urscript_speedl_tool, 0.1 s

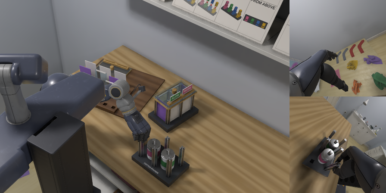R -2 1160 1049, -2 100 0, 72 2 -69, 5, tips 16 31 124, 16 56 126, 6 45 62, -10 43 56, -21 40 52. L -764 955 1070, 0 100 0, 85 0 -53, 96, tips 15 12 123, 21 -106 124, 4 -106 125, -13 -107 122, -28 -104 102. Base. Camera 1292, 1 66 75, 100 -1 0

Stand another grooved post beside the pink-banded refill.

speedl(in_tool([0.001, 0.000, 0.021, 0.00, 0.00, 0.00]), a=5) # right
rq_move(255) # right
set_thumb([0.000, 0.000, 0.000]) # right
set_index([0.000, 0.000, 0.000]) # right
set_middle([0.000, 0.000, 0.000]) # right
set_ring([0.000, 0.000, 0.000]) # right
set_little([0.000, 0.000, 0.000]) # right
speedl(in_tool([0.000, 0.000, 0.000, 0.00, 0.00, 0.00]), a=5) # left
rq_move(0) # left
set_thumb([0.000, 0.000, 0.000]) # left
set_index([0.000, 0.000, 0.000]) # left
set_middle([0.000, 0.000, 0.000]) # left
set_ring([0.000, 0.000, 0.000]) # left
set_little([0.000, 0.000, 0.000]) # left
set_base([0.000, 0.000, 0.00])
